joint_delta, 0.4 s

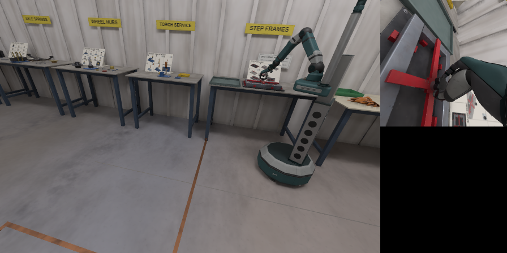R joints 23 32 116 -10 -34, 576 -227 949, 2 -37 -93, 100 6 0, 24, tips 15 22 125, 15 78 125, 6 44 74. Torso joints 675. Base. Camera -209 1831 1313, 61 -63 -48, -70 -71 5

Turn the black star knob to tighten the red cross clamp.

R500500500500500482t502530490i504469492m500500495 B500500500
